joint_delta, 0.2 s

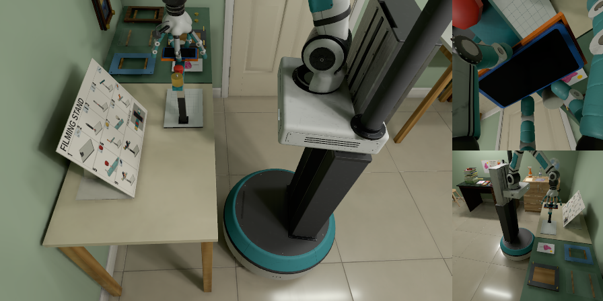R joints 18 19 113 -6 47 68, 521 -167 1040, 1 -8 -100, 14 -99 9, 62, tips 0 -40 147, 89 -29 145, 23 31 146, -23 31 146, -89 -29 145. Torso joints 739. Base. Camera 281 753 1647, 3 -62 -78, -99 -11 5

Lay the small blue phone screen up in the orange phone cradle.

R500501500499500501501t500500500i500500500m501501500r499501500 B500500500
